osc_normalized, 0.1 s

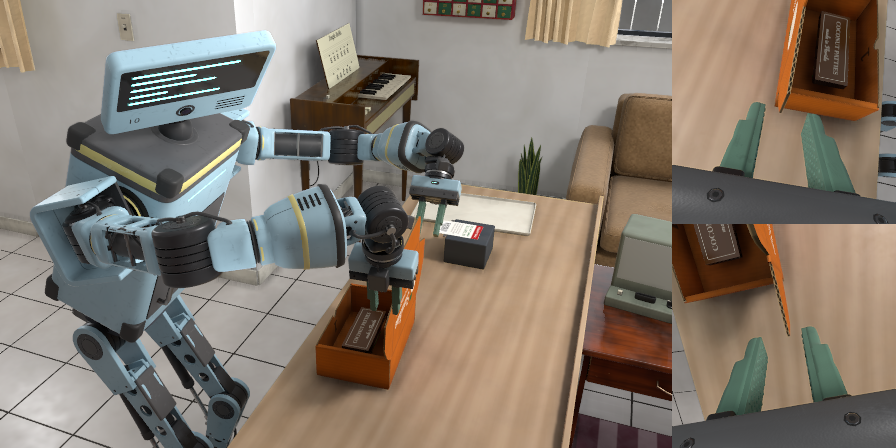R 609 -198 245, -1 21 -98, 100 2 -1, 29. L 607 179 202, -2 -70 -72, -100 2 0, 31. Base. Camera 858 -1157 935, -29 83 -47, 95 32 -2

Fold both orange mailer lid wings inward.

[-0.007, 0.012, -0.056, 0.000, 0.000, 0.000, 0.54, -0.002, -0.038, -0.038, -0.001, 0.000, 0.015, 0.51, 0.000, 0.000, 0.000]
